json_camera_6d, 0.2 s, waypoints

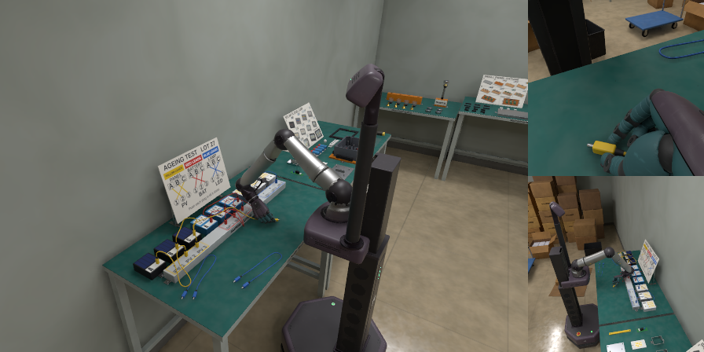R 49 222 1758, 58 64 49, 22 46 -86, 2, tips 15 34 125, 16 59 125, 7 44 74, -10 41 66, -21 39 60. Base. Camera 1040, 0 -88 -47
{"arm": {"position": [0.049, 0.222, 1.758], "rotation": [0.781, -0.611, -0.127, 0.220, 0.461, -0.860], "gripper": 0.002, "thumb": [0.015, 0.034, 0.125], "index": [0.016, 0.059, 0.125], "middle": [0.007, 0.044, 0.074], "ring": [-0.010, 0.041, 0.066], "little": [-0.021, 0.039, 0.060]}, "base": [0.000, 0.000, 0.000]}

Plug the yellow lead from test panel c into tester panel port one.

{"arm": {"position": [0.049, 0.220, 1.758], "rotation": [0.781, -0.611, -0.127, 0.220, 0.461, -0.860], "gripper": 0.000, "thumb": [0.016, 0.050, 0.120], "index": [0.018, 0.045, 0.120], "middle": [0.007, 0.044, 0.071], "ring": [-0.010, 0.041, 0.063], "little": [-0.020, 0.039, 0.057]}, "base": [0.000, 0.000, 0.000]}
